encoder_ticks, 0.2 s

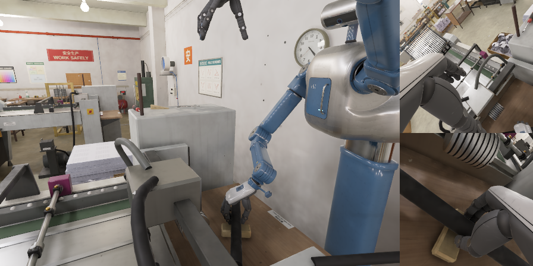R joints 34 9 -82 91 -1 -87 86, 572 126 1037, -3 -3 -100, 99 -12 -2, 36, tips 24 40 176, 29 98 179, 6 97 179, -18 97 173, -39 94 155. L joints 125 38 -81 104 90 -98 66, 655 124 1866, 0 0 -100, -100 0 0, 136, tips 21 16 175, 30 -148 177, 6 -149 178, -18 -150 173, -40 -147 146. Torso joints 818. Camera 785 1017 1725, -4 -96 -27, -100 4 -1
2438,2153,1120,3084,2039,1060,3030,36,24,40,176,29,98,179,6,97,179,-18,97,173,-39,94,155,3474,2484,1121,3232,3075,937,2795,136,21,16,175,30,-148,177,6,-149,178,-18,-150,173,-40,-147,146,818

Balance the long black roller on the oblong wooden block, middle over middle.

2438,2154,1118,3086,2029,1063,3039,21,25,76,163,29,76,172,7,86,175,-18,93,172,-39,93,154,3475,2485,1122,3236,3076,937,2798,136,21,16,175,30,-148,177,6,-149,178,-18,-150,173,-40,-147,146,818
